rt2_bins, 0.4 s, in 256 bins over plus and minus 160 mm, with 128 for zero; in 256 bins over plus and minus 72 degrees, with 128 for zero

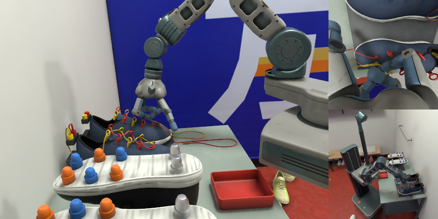R 564 217 81, 4 21 -98, 99 10 6, 81, tips 0 -124 138, 7 0 131, 0 -23 98, -8 0 131. Base. Camera -122 708 433, 72 -60 -34, -66 -75 -7

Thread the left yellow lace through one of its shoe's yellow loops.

0 136 131 127 132 116 117 126 128 128 128 128 128 128 128 128 128 128 128 128 128 128 128
